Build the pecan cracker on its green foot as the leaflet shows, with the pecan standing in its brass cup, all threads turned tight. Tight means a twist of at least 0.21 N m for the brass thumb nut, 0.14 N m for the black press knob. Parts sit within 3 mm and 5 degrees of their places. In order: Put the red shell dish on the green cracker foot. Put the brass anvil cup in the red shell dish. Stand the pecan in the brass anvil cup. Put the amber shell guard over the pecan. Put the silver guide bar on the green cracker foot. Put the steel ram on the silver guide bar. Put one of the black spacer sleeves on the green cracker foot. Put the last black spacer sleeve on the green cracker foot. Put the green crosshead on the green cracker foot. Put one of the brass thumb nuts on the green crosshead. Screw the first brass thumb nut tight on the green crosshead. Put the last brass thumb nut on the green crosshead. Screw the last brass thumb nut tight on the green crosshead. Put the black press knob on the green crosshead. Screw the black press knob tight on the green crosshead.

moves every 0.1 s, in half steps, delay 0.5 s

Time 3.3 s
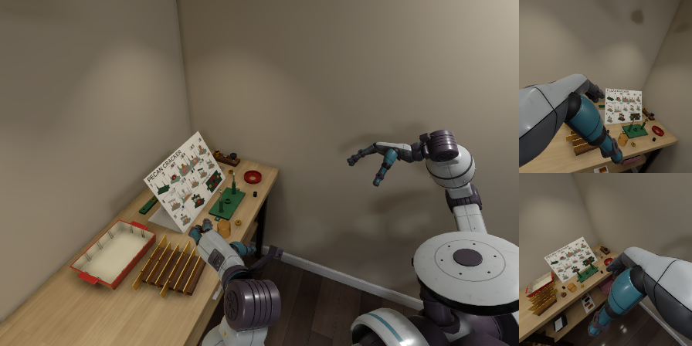C539 R604653450432567470465507593119t521486652i530630654m506630655e728698465 L487653368514562577590524464119t521513652i530370654m506370654e484729269

hold
R500496500 L500496500
R500488498e498490498 L500488498e497492506
R500476496e496480496 L500478496e497484508
R502466496e499470494 L502468496e497474506
R502460498e499464494 L502460498e497464506
R500452500e497456492 L500450500e497454506
R500444500502500500500e497450492 L500444500e496446504
R500448500e499452494 L500448500e498450504
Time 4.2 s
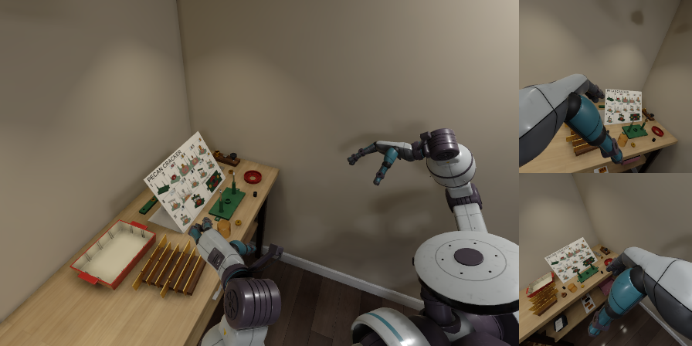C539 R604651450432567470465507593119t521486652i530630654m506630655e728697465 L487651368514562577590524464119t521513652i530370654m506370654e484728269

R500454500e501458492 L500454500502500500500e500458502
R500456500e501458492 L500456500e500458500
R500462500e503462494 L500462500e500462500
R500466500e501466494 L500466500e500464500
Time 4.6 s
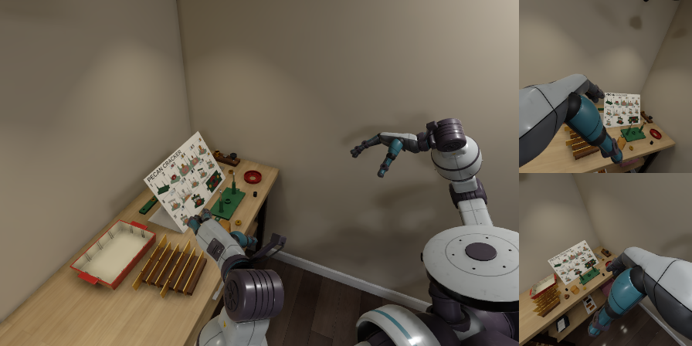C539 R604641449432567470464507593119t521486652i530630654m506630655e727689463 L487641367514562577590524464119t521513652i530370654m506370654e483720271

R500466502e500466496 L500466500e500466502
R500462500e500466496 L500464500e500464502
R500462500e501464494 L500462500e500462502
R500460500e503462494 L500460500e500460502
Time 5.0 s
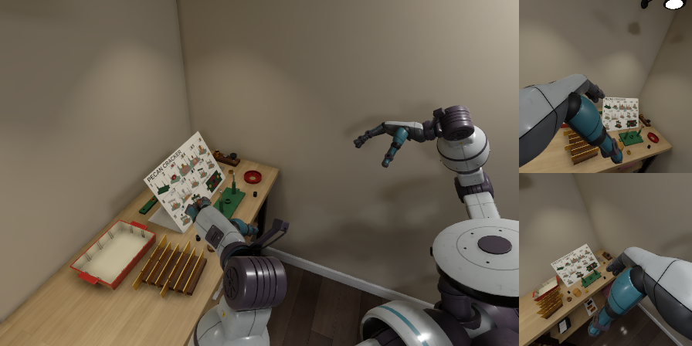C539 R604631449432567470464506593119t521486652i530630654m506630655e727679462 L487630367514562577590524464119t521513652i530370654m506370654e483710271

R500460500e503460494 L500458500e500458502
R500456500e501456494 L500456500e500454500
R500456500e501458494 L500456500e500456500
R500458500e503458494 L500458500e500458502
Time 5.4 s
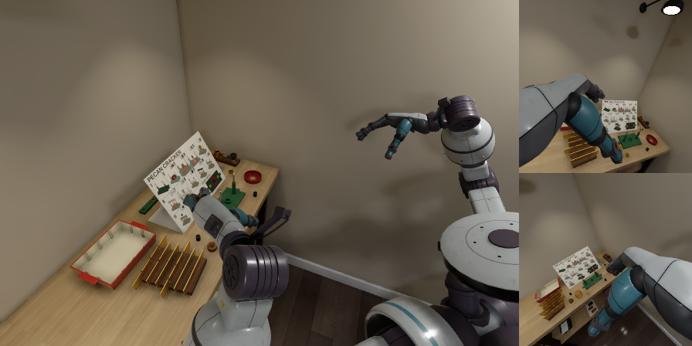C539 R604623449432567470464506593119t521486652i530630654m506630655e727671461 L487623367514562577590524464119t521513652i530370654m506370654e483702271

R500458500e503458492 L500458500e500460502
R500456500e503456492 L500458500e500458502
R500458500e503458492 L500460500e500460502
R500464502e503464492 L500464500e500462502
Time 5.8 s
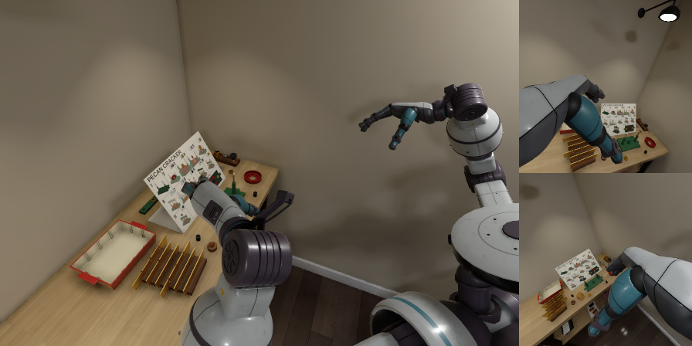C539 R604614449432567470464506593119t521486652i530630654m506630655e727662460 L487613367514562577590524464119t521513652i530370654m506370654e483693272

R500472502e505468492 L500468502e500468504
R498480502e507476493 L498478504e501478506
R498492504498500500500e505488494 L498490504498500500500e501490508
R500500504 L500500504
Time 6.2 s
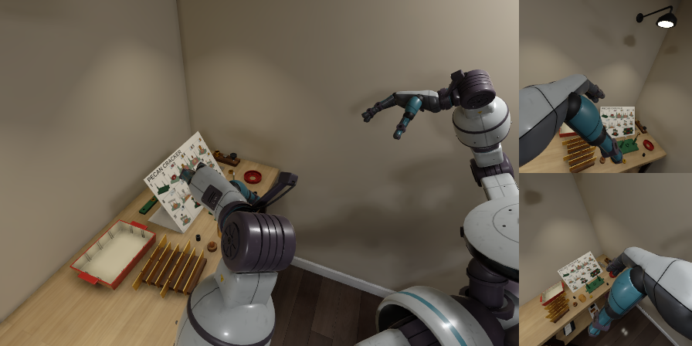C539 R604604449432567470464506593119t521486652i530630654m506630655e728653458 L487604367514562577590524464119t521513652i530370654m506370654e483683272

R500504502
R500500500 L500500500
hold
hold
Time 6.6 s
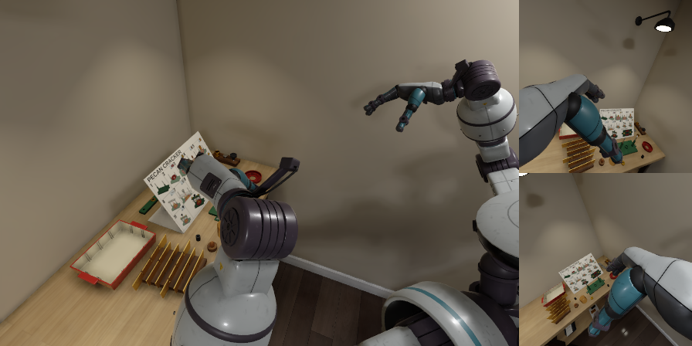C539 R604599450432567470465506593119t521486652i530630654m506630655e728646457 L487598368514562577590524464119t521513652i530370654m506370654e483677273

hold
L501502508498502504500
L504508520495506508500
L507514533491510511500
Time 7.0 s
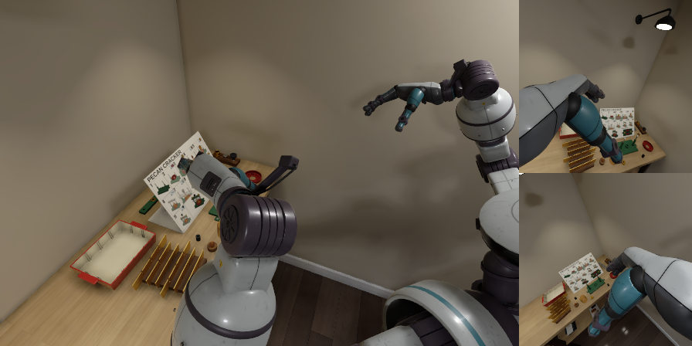C539 R604600450433567469464507593119t521486652i530630654m506630655e729646456 L487599368514563577590524464119t521513652i530370654m506370654e483677274

L510522545487516515500e495490506
L511530555484520521500e495488508
L512538565482524524500e496486504
L515548572479528526500e496484504
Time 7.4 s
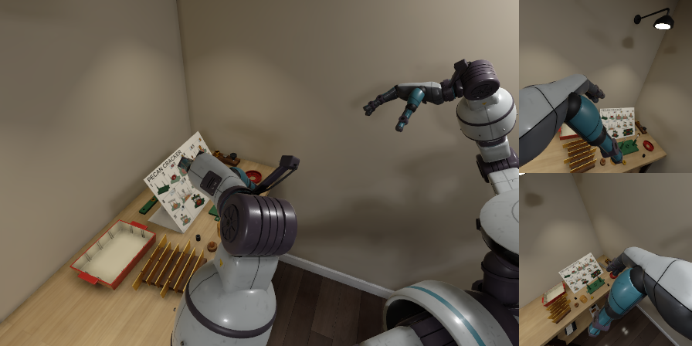C539 R604599450433567469464507593119t521486652i530630654m506630655e729646456 L487599369514563576590525463119t521513652i530370654m506370654e483676273

L517558576479530528500e498480504
L517568578479534532500e498482504
L515578578479536532500e498482504
L513590576479536532500e497484506
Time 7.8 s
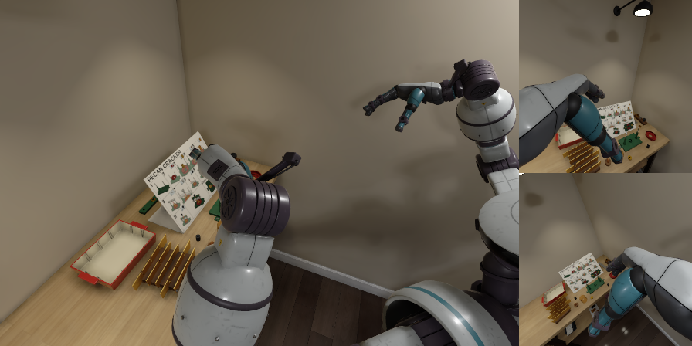C539 R604599450433567469465507593119t521486652i530630654m506630655e729646456 L489605380514573566580532449119t521513652i530370654m506370654e482674274

L511592571479538532500e496484504
L508600563481540530500e498486504
L505604557483538529500e500484504
L504604549483536529500e498488502
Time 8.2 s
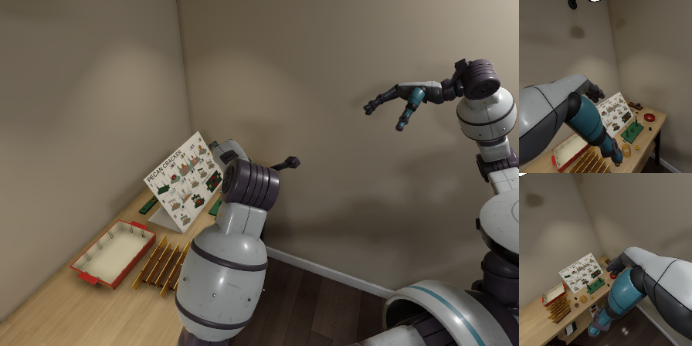C539 R604599450433567469464507593119t521486652i530630654m506630655e729645456 L492619396509586550557536426119t521514652i530370654m506370654e481668274

L502602538485536527500e500488504
L501602530488534523500e500494500
L498592524490530519500e500494500
L496594518490526517500e500496502
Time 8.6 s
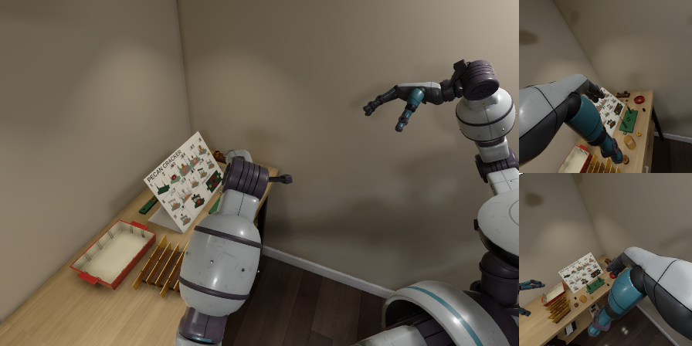C539 R604600450433567469465507593119t521486652i530630654m506630655e728646457 L494641410499594533524533409119t521514652i530370654m506370654e481663275

L493572513495522516500e502490496
L495566508495518512500e498492496
L496554504495514510500e500494498
L496534502497512508500e502490498
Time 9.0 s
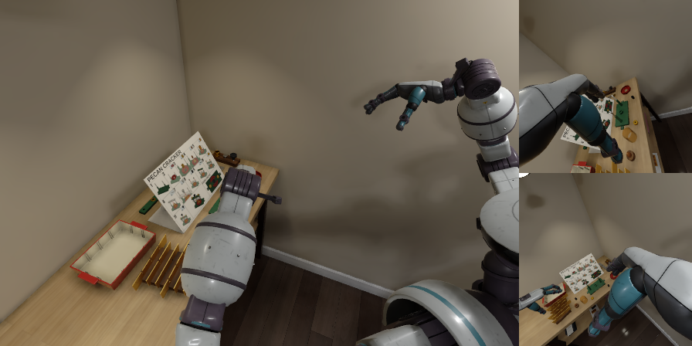C539 R604598450432567470464506593119t521486652i530630654m506630655e729645456 L494660417489596525497525403119t521514652i530370654m506370654e481658274

L498524502498508504500e498496498
L500512500e502498502
hold
hold
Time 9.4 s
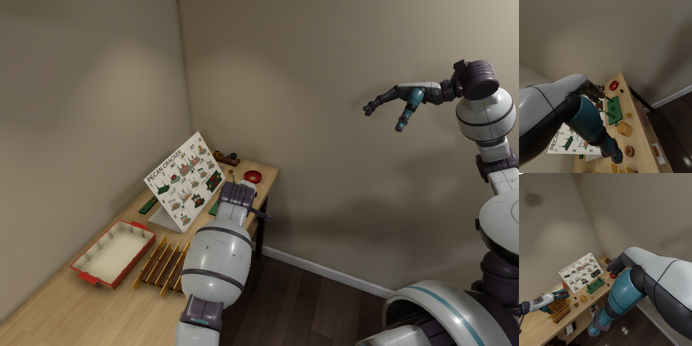C539 R604599450433567469464507593119t521486652i530630654m506630655e729646456 L493679420481596522477517404119t521514652i530370654m506370654e481657274

hold
hold
hold
R500504500498500502500
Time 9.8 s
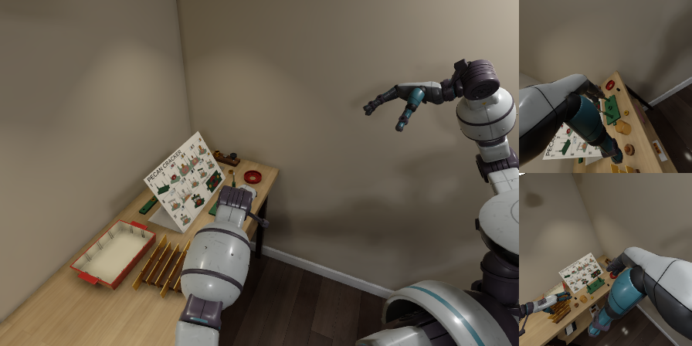C539 R604599450433567469464507593119t521486652i530630654m506630655e729646456 L492684420479596521472515405119t521514652i530370654m506370654e481656274

R500506502494500503500
R500508502491502505500
R500512504487502507500e514516497
R500514504485502509500e518518496
R502516504483502510500
R502518504479502512500
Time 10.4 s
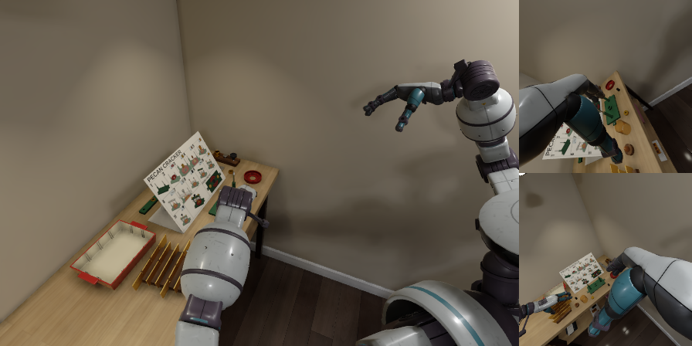C539 R604600450432566469464508593119t521486652i530630654m506630655e729646456 L492684420479596521472515405119t521514652i530370654m506370654e481656274

R501520506475502512500e523536494
R503522506473504514500e523536492
R505524507470504515500e525542490
R505526509466504517500e527548488 L500500500
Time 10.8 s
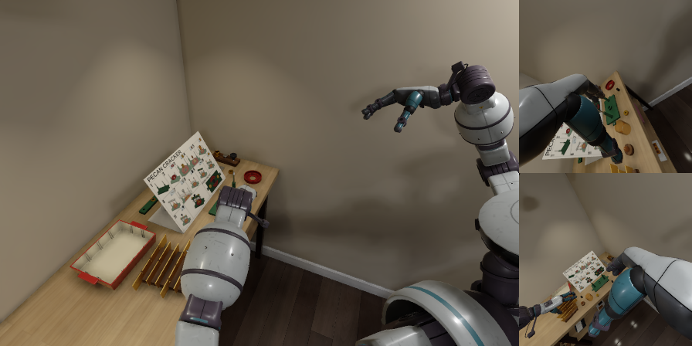C539 R604602451428559464465515593119t521486652i530630654m506630655e731650456 L492684420480596521472515405119t521514652i530370654m506370654e481655274

R507524509464504517500e534546485
R509528509460506516500e534548483
R511528511458506518500e536550479
R513528511456506518500e536550477
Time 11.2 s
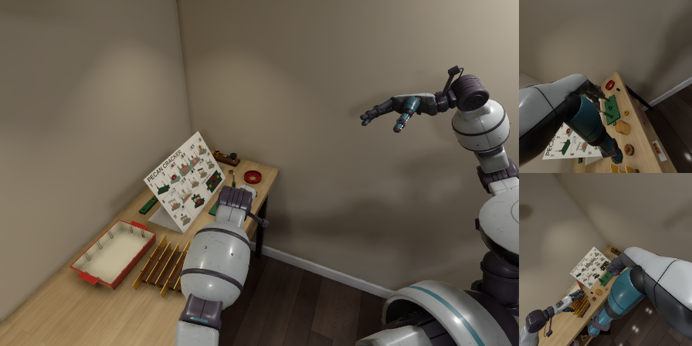C539 R604606451422544456465529589119t521486652i530630654m506630655e735657455 L492684420480596521472515405119t521514652i530370654m506370654e481655274

R517528512454508518500e541550474
R519530514452508520500e543550470
R520530518450508519500
R522530518446508517500
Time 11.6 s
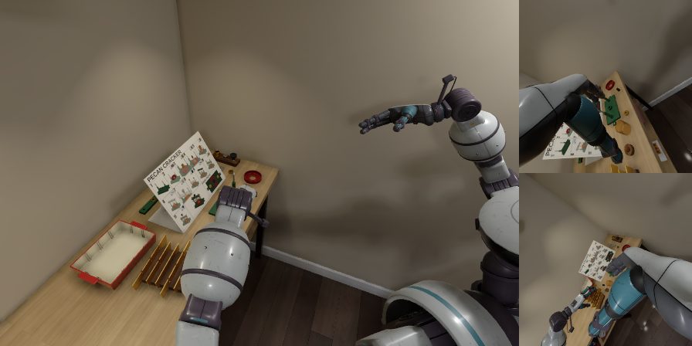C539 R605611453416520450464548580119t521486652i530630654m506630655e742667452 L492684420480596521472515405119t521514652i530370654m506370654e481656274

R524532520446510517500e542542464
R526536521444510519500e548538458
R528536521444510519500e548536456
R530538523442510519500e544532456
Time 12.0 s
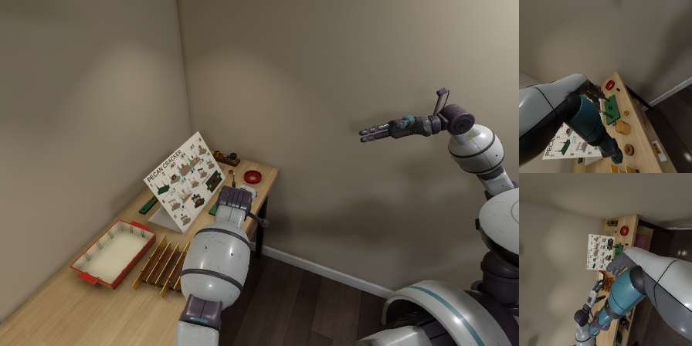C539 R609615456412489453459568561119t521486652i530630654m506630655e751678446 L492684420480596521472515405119t521514652i530370654m506370654e481656274

R532538525442508517500e546530454
R534540527442508517500
R534542527442510517500
R536546527442510517500
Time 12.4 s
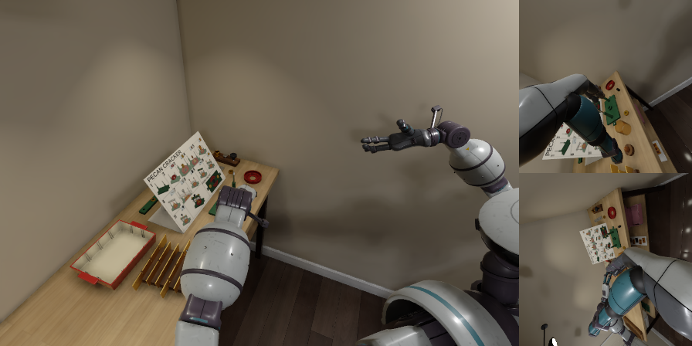C539 R614621461413461471452582533119t521486652i530630654m506630654e760687438 L492684420480596521472515405119t521514652i530370654m506370654e481656274

R536546525442510517500
R536548523442510517500
R536550523444512517500
R534552521444510515500e536504457
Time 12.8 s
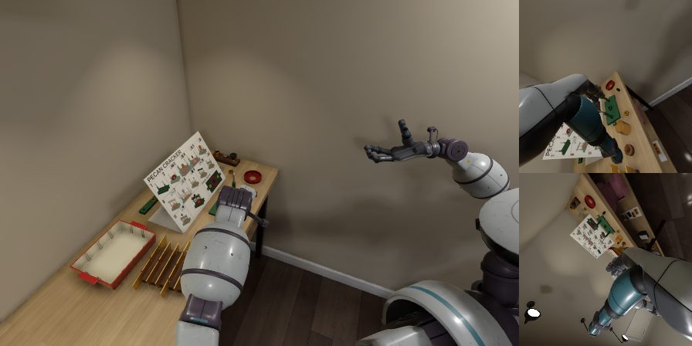C539 R622629468418442499442582499119t521486652i530630654m506630654e770694428 L492683420480596521472515405119t521514652i530370654m506370654e481655274

R529554513446508515500
R524554502448506515500
R519554494449504513500
R517554492451502513500
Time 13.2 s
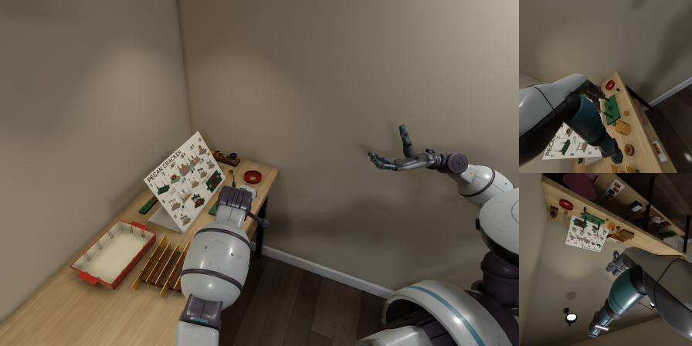C539 R630639475427439532431567471119t521486652i530630654m506630654e780696417 L492683420480596521472515405119t521514652i530370654m506370654e481655274

R515552489453502512500
R515550489455502512500
R515548489457504510500
R513546489459504510500
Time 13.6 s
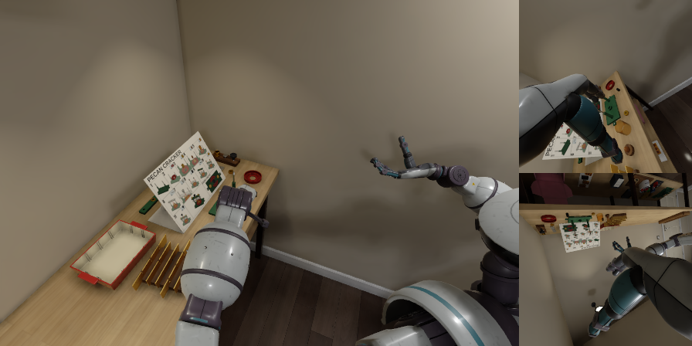C539 R636650479436448556423546455119t521486652i530630654m506630654e787696408 L492683420480596521472515405119t521514652i530370654m506370654e481656274

R511542489461504508500
R511540489465504509500
R509536489469504507500
R509536489471502507500
